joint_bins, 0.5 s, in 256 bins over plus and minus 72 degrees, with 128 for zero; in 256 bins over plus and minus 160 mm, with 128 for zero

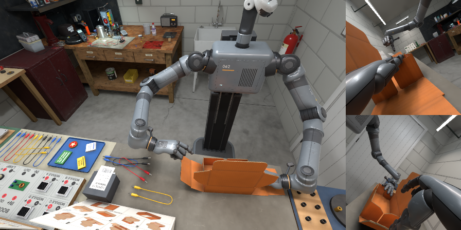R joints 20 63 -14 91 136 -76 -78, 516 -243 169, 4 58 -81, 6 81 59, 52, tips 17 0 125, 28 92 126, 6 44 74, -13 40 66. L joints 26 40 -32 80 118 -71 -77, 496 95 5, -17 -53 -83, -6 85 -53, 28, tips 58 -103 74, 33 -142 96, 6 -153 101, -22 -144 97. Torso joints 723. Base. Camera 920 -190 831, -70 -15 -70, -16 99 -4

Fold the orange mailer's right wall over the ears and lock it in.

128 126 128 121 127 124 123 113 128 121 127 128 132 126 128 128 131 128 128 129 128 128 128 129 127 129 128 73 126 127 128 128 128 128 128 128 128 127 130 128 128 128 128 128
